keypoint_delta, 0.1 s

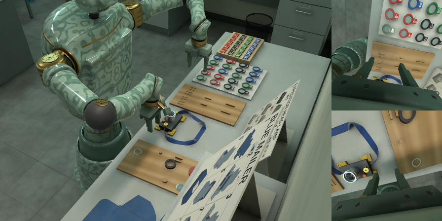R -64 969 959, 1 100 0, -56 1 -83, 44. L 131 897 1263, 0 100 0, 86 0 -50, 68. Base. Camera 1049, -1 68 73, 100 2 0

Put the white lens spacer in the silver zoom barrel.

R467513459485501506512500493 L500500500500500500500500500 B500500500
